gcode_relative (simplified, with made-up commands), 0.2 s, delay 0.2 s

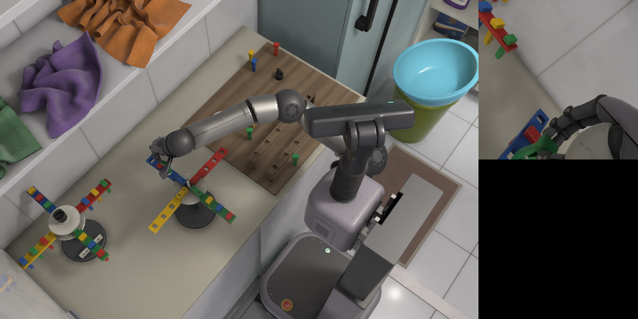R 535 187 1029, -5 0 -100, 100 2 -5, 11, tips 12 26 104, 20 50 105, 6 50 105, -8 36 47. Base. Camera -99 539 2282, 32 -35 -88, -78 -63 -4

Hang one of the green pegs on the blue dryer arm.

G91 G1 X0.0 Y0.0 Z0.0 A0.0 B0.0 C0.0 S0.0
